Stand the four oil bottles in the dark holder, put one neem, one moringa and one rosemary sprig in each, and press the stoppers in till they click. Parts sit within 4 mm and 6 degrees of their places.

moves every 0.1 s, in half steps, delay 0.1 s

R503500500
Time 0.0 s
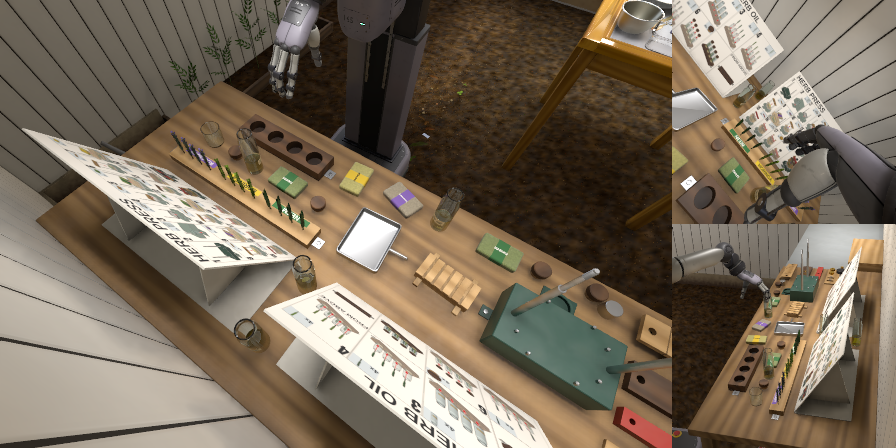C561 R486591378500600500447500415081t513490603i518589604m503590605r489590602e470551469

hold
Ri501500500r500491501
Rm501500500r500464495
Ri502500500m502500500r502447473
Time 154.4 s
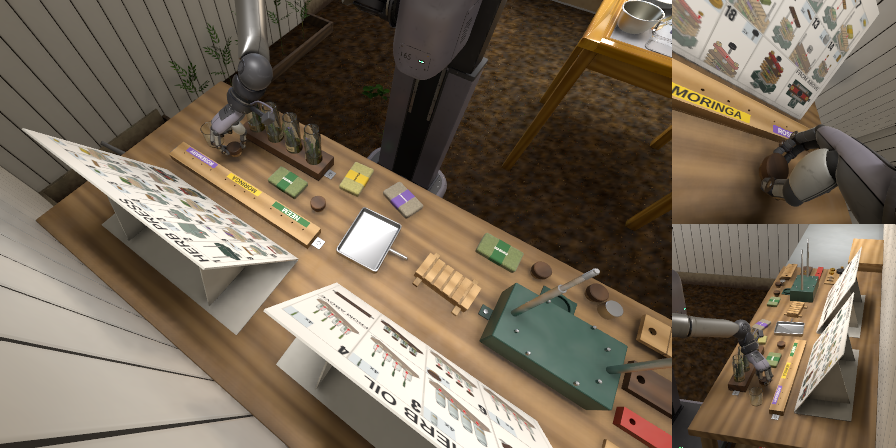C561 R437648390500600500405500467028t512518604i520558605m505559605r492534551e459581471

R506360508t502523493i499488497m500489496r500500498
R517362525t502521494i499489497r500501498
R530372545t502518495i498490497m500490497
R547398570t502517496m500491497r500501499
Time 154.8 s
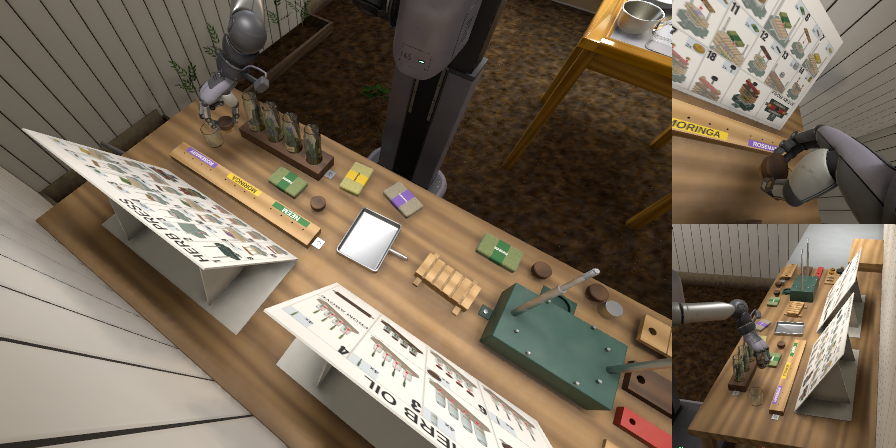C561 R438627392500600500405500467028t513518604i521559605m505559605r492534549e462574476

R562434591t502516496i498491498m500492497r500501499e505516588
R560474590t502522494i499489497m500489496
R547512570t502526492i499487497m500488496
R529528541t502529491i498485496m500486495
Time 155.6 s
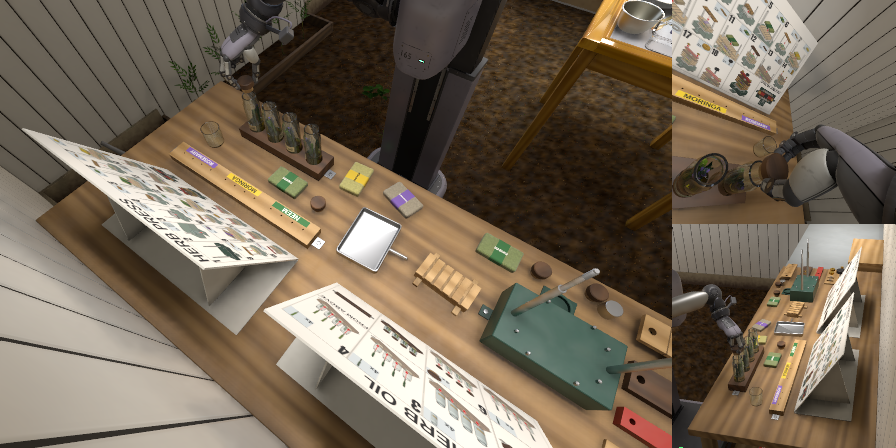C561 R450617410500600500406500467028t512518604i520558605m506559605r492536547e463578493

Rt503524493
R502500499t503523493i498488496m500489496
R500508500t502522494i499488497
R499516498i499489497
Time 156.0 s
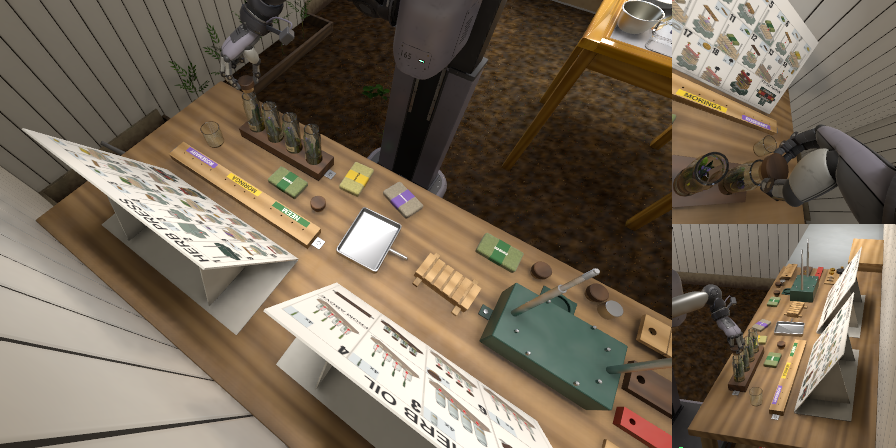C561 R450617410500600500406500467028t513518604i520558605m505559605r492536547e463578493

R499522498
R499522498
R500520500
R502518499
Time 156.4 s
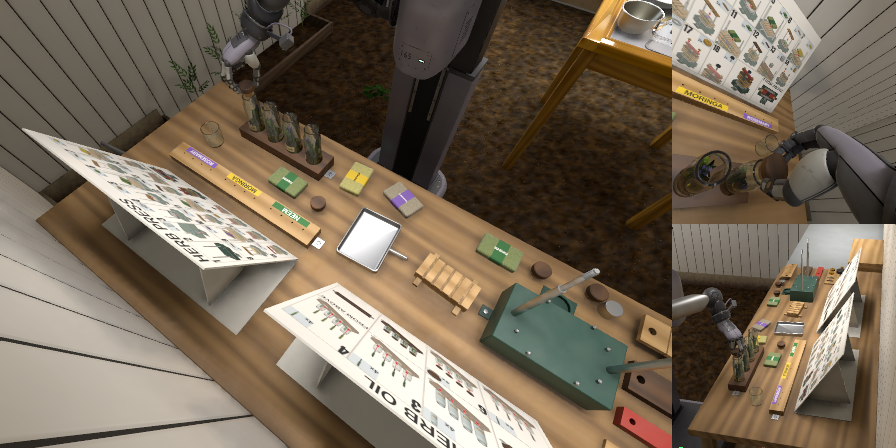C561 R449621410500600500406500467028t513518604i521558605m506559605r492536547e462579493

hold
hold
hold
hold
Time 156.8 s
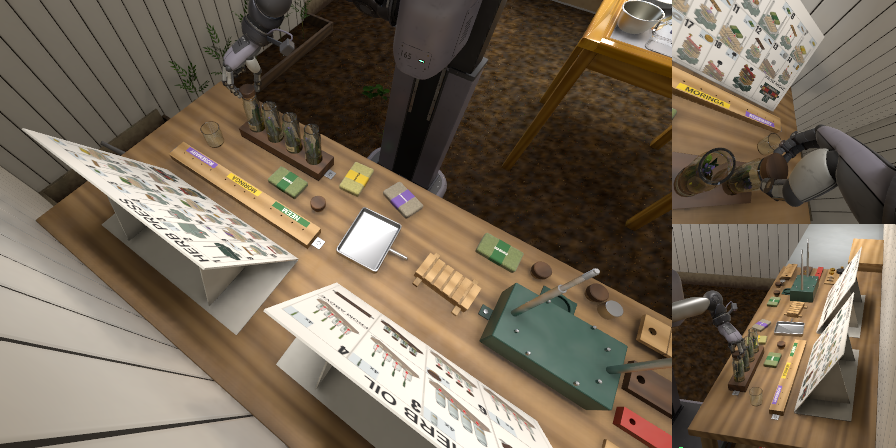C561 R449623410500600500406500467028t513518604i521558605m506559605r492536547e462580493

R503506500t502523493
R503514500
R501520502
R500522500t502524493i498487497
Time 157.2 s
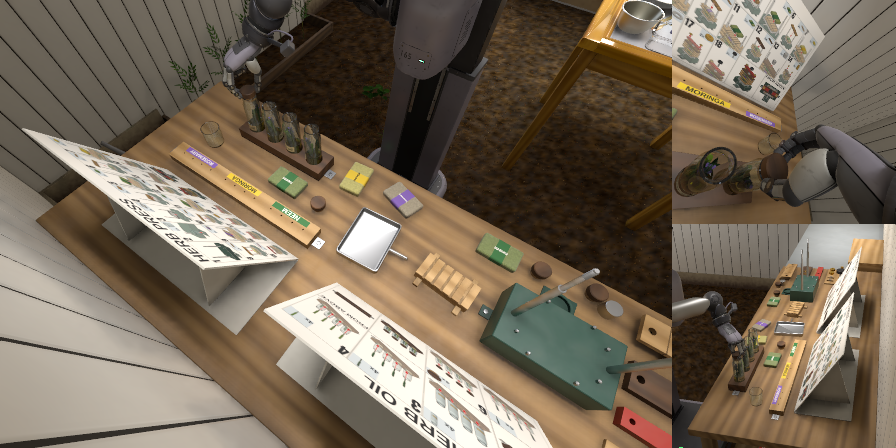C561 R449624410500600500406500467028t513518604i521558605m506559605r492536547e462580493

R500522500
R500522500t503526492i498487496m499488496
hold
R500518500
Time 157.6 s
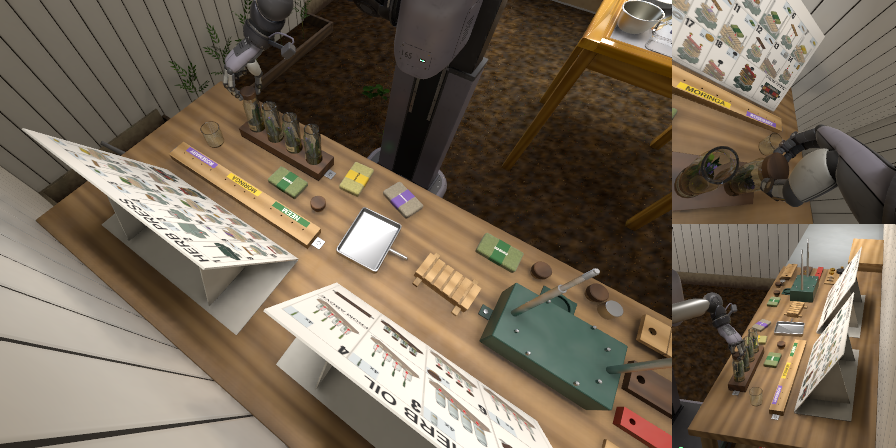C561 R449625410499600499406499467028t513518604i521558605m505559605r492536547e462580493

R500510500
R501500502t503528491i498486496m500487496
R501488502502500499500
R501480502
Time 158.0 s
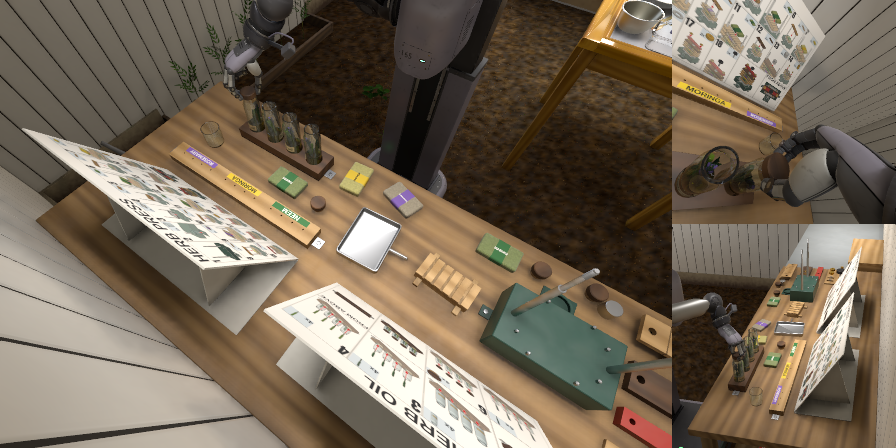C561 R449625410500600500406499467028t513518604i521558605m505559605r492536547e462580493

R502478499i497486496
Rt503526491m500488495
Rt503525493i498487497m500488496
Rt502524493m500489496
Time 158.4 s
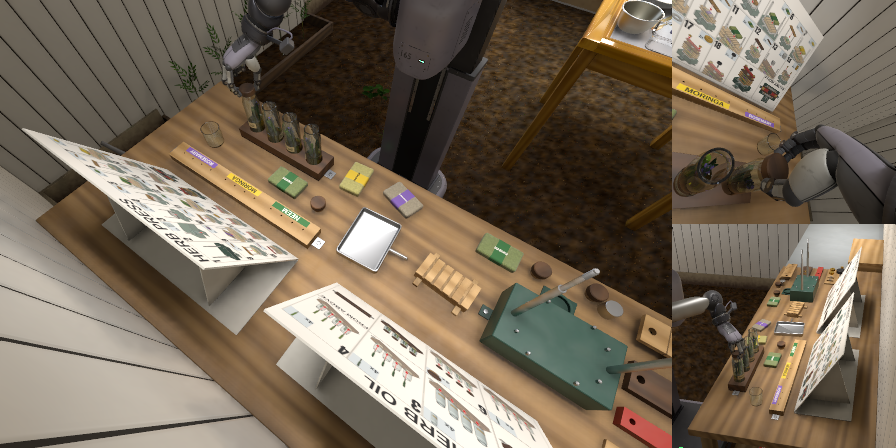C561 R449622410500600500406500467028t513518604i520558605m505559605r492536547e462579493

hold
R503498500t502522494i498488497m500490497
R503502500t502520495i498490497m500491497
R503506500t501519495
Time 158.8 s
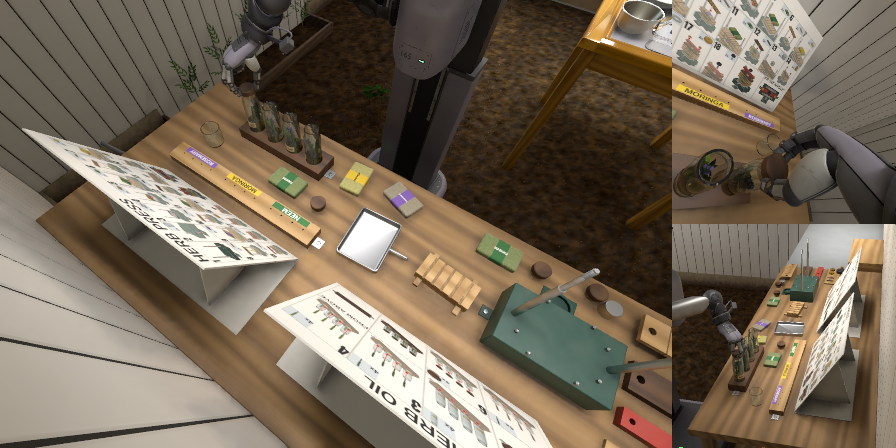C561 R449622410500600500406500467028t513517605i521558606m506559605r492536547e462579493

R502512499t501518495m500492497
R502514499
R502514499t502522494i498489497m499490496
R503508500t502525493i498487497m499489496
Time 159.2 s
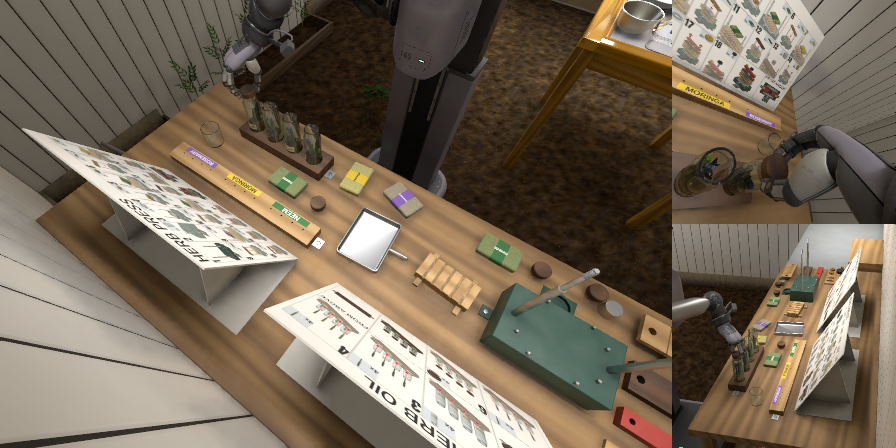C561 R449624410500600500406500467029t513517604i520558605m506559605r492536547e462580493

R503502500t503527492i498486496m500488496
hold
hold
Rt502520495i498490497m499491497
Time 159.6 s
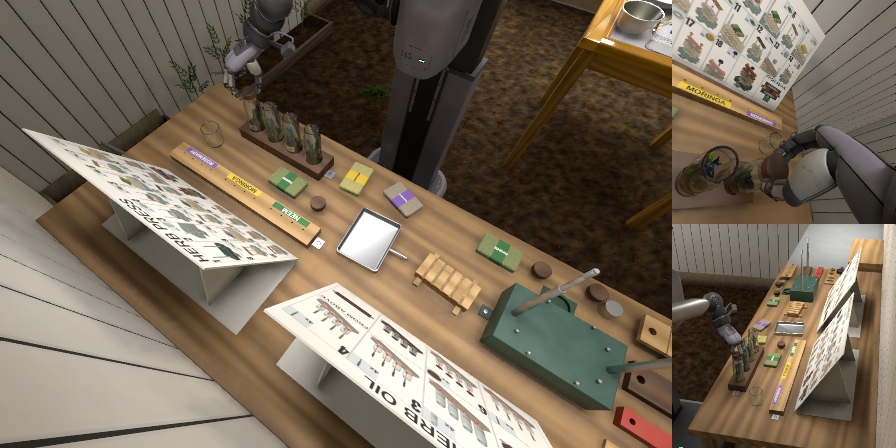C561 R449624410500600500406500467028t513517604i520558605m506559605r492536547e462580493

Rt500507499i499497499m500497499
Rt500499500i500501500m500501500
Rt500498500i500502500m500502500
Rt500497500i500503500m500503500
